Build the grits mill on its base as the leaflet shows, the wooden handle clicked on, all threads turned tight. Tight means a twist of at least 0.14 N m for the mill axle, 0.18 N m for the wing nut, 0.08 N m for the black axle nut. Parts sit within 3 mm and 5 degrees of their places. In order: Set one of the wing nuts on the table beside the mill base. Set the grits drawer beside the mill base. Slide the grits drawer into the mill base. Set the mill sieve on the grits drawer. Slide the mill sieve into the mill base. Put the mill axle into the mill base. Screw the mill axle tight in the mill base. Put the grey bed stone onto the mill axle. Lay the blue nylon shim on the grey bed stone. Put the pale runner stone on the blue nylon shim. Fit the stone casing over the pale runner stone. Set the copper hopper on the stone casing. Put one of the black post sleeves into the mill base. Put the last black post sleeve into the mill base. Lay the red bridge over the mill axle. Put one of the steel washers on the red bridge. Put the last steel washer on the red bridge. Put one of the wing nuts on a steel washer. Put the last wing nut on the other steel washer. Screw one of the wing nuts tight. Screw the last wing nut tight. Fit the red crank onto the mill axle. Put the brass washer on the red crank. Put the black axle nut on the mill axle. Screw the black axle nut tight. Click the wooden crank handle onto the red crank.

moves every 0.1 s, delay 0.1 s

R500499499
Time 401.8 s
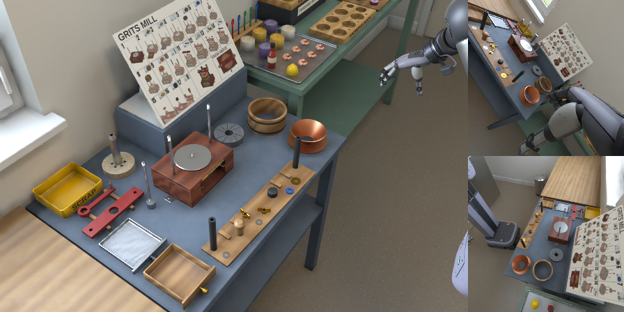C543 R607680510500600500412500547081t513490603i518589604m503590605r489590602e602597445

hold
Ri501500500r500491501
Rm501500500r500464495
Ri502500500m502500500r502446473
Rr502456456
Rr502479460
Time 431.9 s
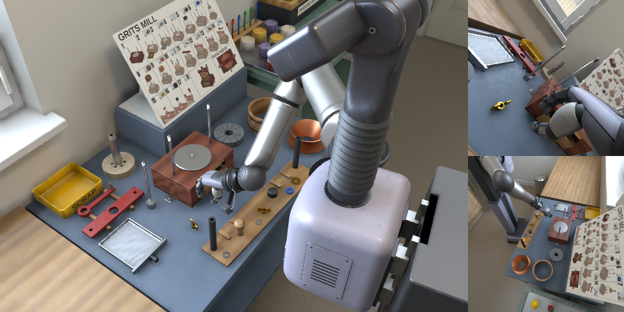C543 R476739464485598511421481558026t512520605i520559606m505559605r491534555e536641477

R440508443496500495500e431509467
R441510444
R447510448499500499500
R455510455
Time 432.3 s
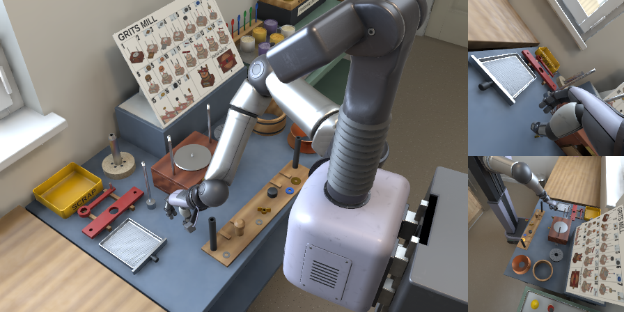C543 R457741447493600506420491559026t512520605i520559606m505559605r491534555e513642467

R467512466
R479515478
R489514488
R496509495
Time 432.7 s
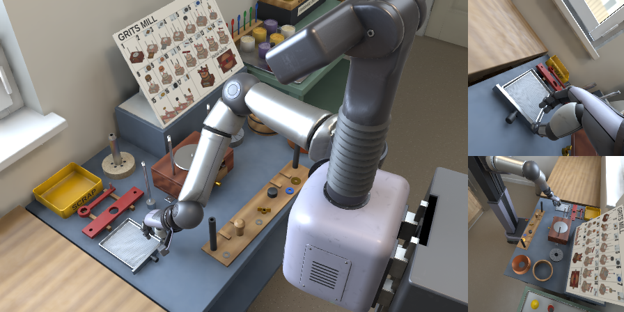C543 R445745435493600505420492559026t512520605i520559606m505559605r491534555e501647457

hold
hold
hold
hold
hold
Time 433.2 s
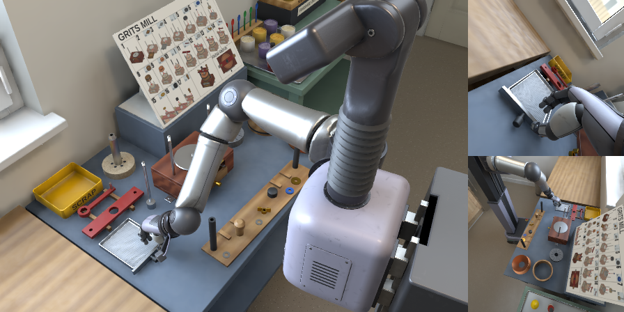C543 R444748434493600505420491559026t512520605i520559606m505559605r491534555e499650455

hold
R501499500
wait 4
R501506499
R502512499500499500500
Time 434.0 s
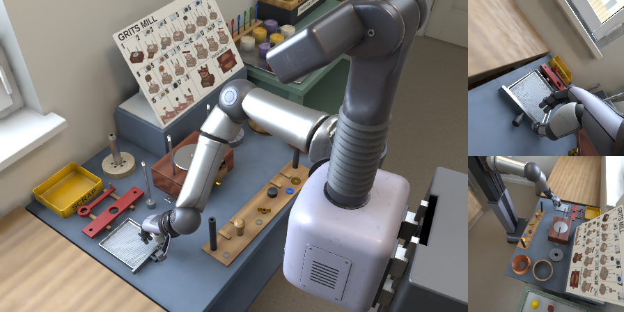C543 R444748434493600505420491559026t512520605i520559606m505559605r491534555e499649456

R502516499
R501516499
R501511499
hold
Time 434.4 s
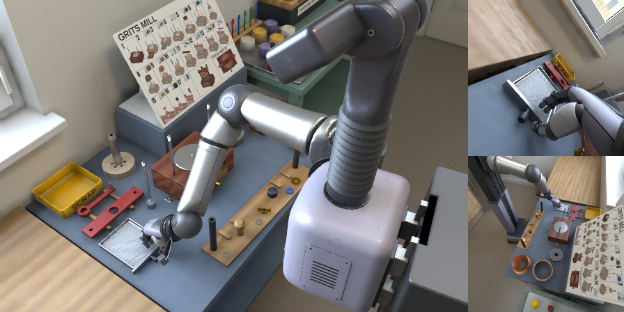C543 R444752434493600505419492558026t512520605i520559606m505559605r491534555e499652455

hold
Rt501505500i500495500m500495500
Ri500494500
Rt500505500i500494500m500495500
